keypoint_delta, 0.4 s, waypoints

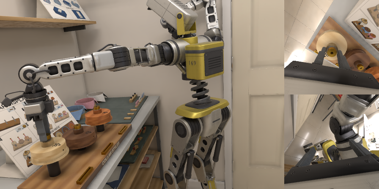R 286 74 1394, 61 64 -46, 24 -70 -67, 110. L -359 286 686, -1 100 0, -16 0 99, 38. Base. Camera 467, -3 26 97, 99 11 0

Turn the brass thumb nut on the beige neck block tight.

R500500501500500499499500499 L500499500506501462494501537
